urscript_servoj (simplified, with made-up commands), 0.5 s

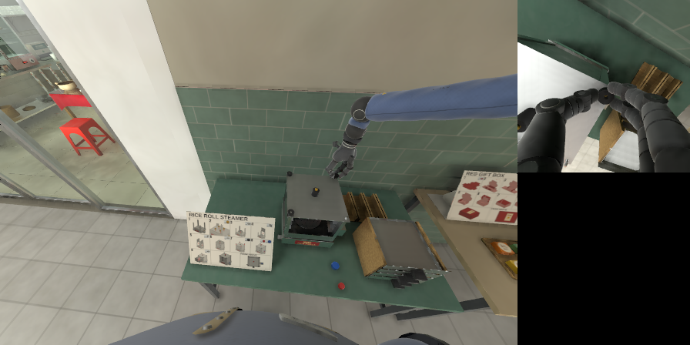R joints 107 41 -128 96 -63 10 -150, 799 -337 324, -1 0 -100, 39 -92 -1, 15, tips 0 -19 175, 15 15 176, -15 21 178. Torso joints 898. Base. Camera 139 0 975, 70 7 -71, 10 -100 0
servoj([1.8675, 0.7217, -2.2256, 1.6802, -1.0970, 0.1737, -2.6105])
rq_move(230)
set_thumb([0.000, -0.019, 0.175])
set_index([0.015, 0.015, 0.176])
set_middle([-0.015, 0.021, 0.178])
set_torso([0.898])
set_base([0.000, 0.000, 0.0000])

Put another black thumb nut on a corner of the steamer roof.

servoj([1.8586, 0.7211, -2.2269, 1.6774, -1.0902, 0.1666, -2.6115])
rq_move(255)
set_thumb([0.000, 0.004, 0.164])
set_index([0.015, 0.005, 0.173])
set_middle([-0.015, -0.004, 0.166])
set_base([0.000, 0.000, -0.0004])
